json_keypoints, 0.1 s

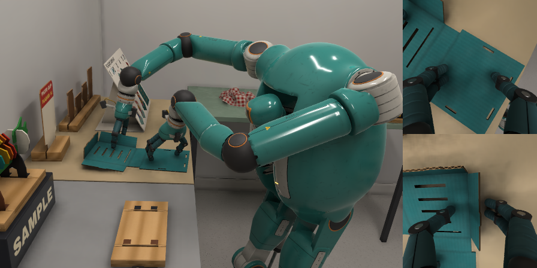R 494 -382 25, 22 -1 -98, -42 -91 -9, 54, tips 0 -36 146, 12 35 147, -12 35 147. L 361 -242 22, 8 -44 -90, -100 -7 -6, 79, tips 0 48 146, 12 -47 147, -12 -48 147. Base. Camera 714 786 528, -40 -84 -37, -91 40 7
{"right": {"points": [467.3, -381.2, 141.7, 508.9, -348.8, 27.9, 478.3, -415.5, 21.5], "thumb": [0.0, -35.9, 145.8], "index": [11.5, 34.7, 146.5], "middle": [-11.5, 34.8, 146.7]}, "left": {"points": [351.2, -189.6, 129.7, 311.9, -245.7, 19.5, 410.1, -238.5, 25.0], "thumb": [0.0, 48.2, 145.8], "index": [11.5, -47.3, 146.6], "middle": [-11.5, -47.8, 146.9]}, "base": [0.0, 0.0, 0.000]}

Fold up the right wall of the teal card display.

{"right": {"points": [461.1, -361.1, 139.8, 497.2, -340.2, 21.6, 466.3, -406.0, 22.8], "thumb": [0.0, -35.5, 145.8], "index": [11.5, 35.0, 146.4], "middle": [-11.5, 35.0, 146.8]}, "left": {"points": [350.7, -191.3, 111.6, 309.3, -246.1, 0.1, 413.8, -238.0, 6.8], "thumb": [0.0, 52.6, 146.2], "index": [11.5, -47.6, 146.6], "middle": [-11.5, -49.7, 147.7]}, "base": [-0.1, 0.0, 0.000]}
